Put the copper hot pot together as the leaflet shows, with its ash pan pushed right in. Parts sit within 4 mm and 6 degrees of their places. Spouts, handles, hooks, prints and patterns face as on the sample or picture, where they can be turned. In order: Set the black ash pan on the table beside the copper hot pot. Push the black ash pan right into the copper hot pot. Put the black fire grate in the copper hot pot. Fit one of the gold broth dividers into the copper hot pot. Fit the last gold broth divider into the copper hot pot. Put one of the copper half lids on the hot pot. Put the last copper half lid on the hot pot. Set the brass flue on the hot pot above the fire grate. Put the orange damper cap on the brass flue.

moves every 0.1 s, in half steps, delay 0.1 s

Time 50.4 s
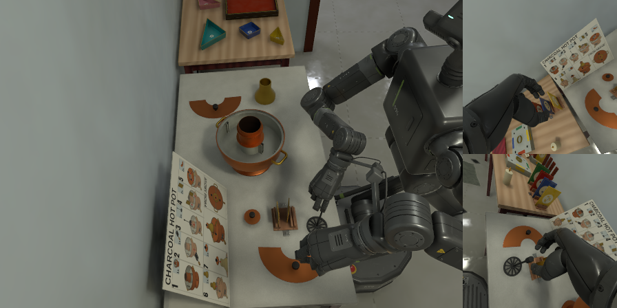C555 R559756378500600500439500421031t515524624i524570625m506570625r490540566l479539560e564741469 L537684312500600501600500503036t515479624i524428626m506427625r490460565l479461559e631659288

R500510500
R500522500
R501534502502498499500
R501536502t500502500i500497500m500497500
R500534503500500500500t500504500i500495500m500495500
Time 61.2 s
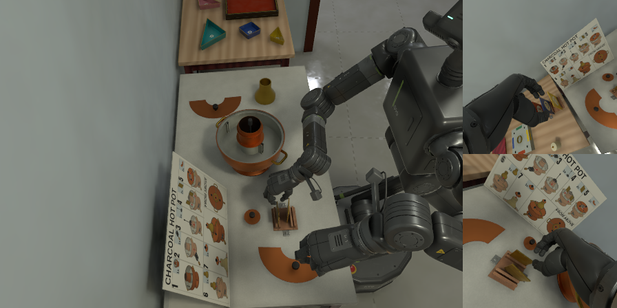C555 R524773387500600501400500492013t515533624i524561625m507561625r490540566l479539560e563740465 L537684312500600501600500503036t515479624i524428626m506427625r490460565l479461559e631659288

R499504493
hold
R501498502
hold
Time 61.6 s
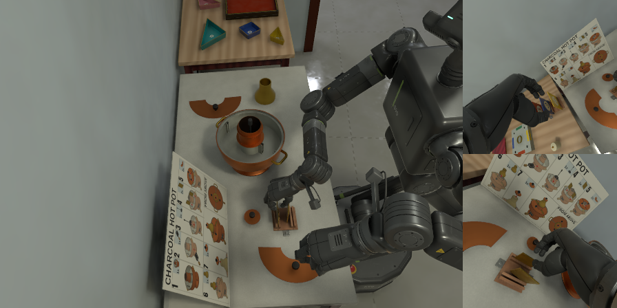C555 R524775385500600501400500495013t515533624i524561625m507561625r490540566l479539560e563739464 L537684312500600501600500503036t515479624i524428626m506427625r490460565l479461559e631659288

hold
R500506503e498496501
R498516501497500500500e497496502
R498522501e495496504
R501526502e495496504
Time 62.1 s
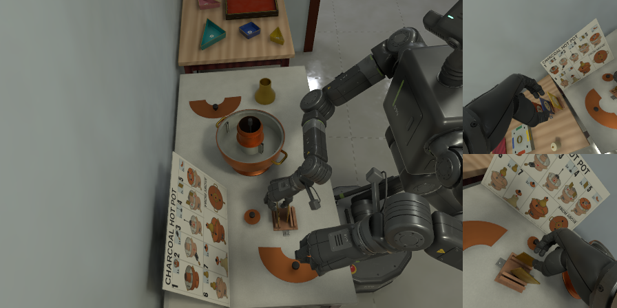C555 R524777385500600500400500495013t515533624i524561625m507561625r490540566l479539560e562739465 L537684312500600501600500503036t515479624i524428626m506427625r490460565l479461559e631659288

R501524502e496494501
R500522503t500503500i500499500m500498500e496494501
R500518503t500505500i500496500m500496500e494494499
R500514503t500505500m500496500e494492499
